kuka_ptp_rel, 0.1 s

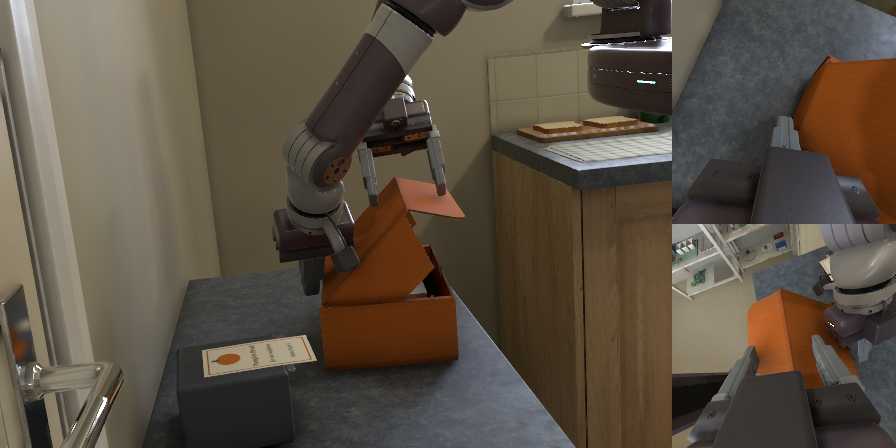R joints -8 33 43 81 -104 -46 39, 451 19 193, 2 70 -71, 99 -10 -7, 77. L joints -8 74 18 48 -128 -41 66, 586 -1 76, 9 -54 -84, -99 -16 0, 0. Torso joints 845. Base. Camera 620 1054 398, -7 -97 -23, -99 9 -9

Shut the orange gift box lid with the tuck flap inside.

R: PTP_REL {A1 -0.33, A2 -1.87, A3 3.34, A4 -0.15, A5 4.95, A6 1.35, A7 -7.09}
R: GRIP(73.1)
